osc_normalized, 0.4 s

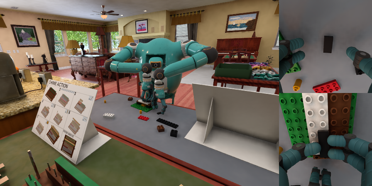R 357 6 45, 0 0 -100, -93 37 0, 9, tips 0 -16 131, 12 11 130, -12 11 130. L 433 111 26, -1 -1 -100, 66 75 -1, 67, tips 0 42 141, 12 -41 143, -12 -41 143. Base. Camera 1238 314 436, -87 -36 -33, -37 93 -4

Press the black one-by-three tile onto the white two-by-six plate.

[0.001, 0.002, -0.031, 0.009, 0.012, 0.000, 1.00, 0.000, 0.027, -0.022, 0.000, -0.009, -0.007, 0.000, -0.011, -0.005, 0.000, 0.000, 0.000, 0.000, 0.000, 0.000, -0.06, 0.000, 0.000, 0.000, 0.000, 0.000, 0.000, 0.000, 0.000, 0.000, 0.000, 0.000, 0.000]
